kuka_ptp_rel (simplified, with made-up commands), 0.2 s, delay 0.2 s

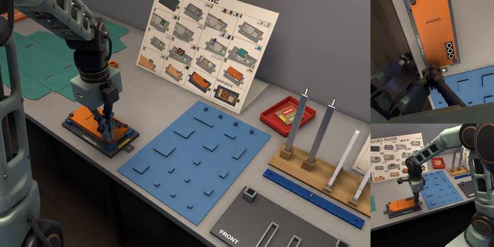R joints -14 15 1 119 -1 45 123, 417 105 61, 1 0 -100, 96 -29 1, 0. Torso joints 347. Base. Camera -87 -291 671, 68 25 -68, 36 -93 1

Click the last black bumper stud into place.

PTP_REL {A1 -0.32, A2 -4.10, A3 0.07, A4 -1.37, A5 0.33, A6 5.12, A7 0.19}
GRIP(40.0)
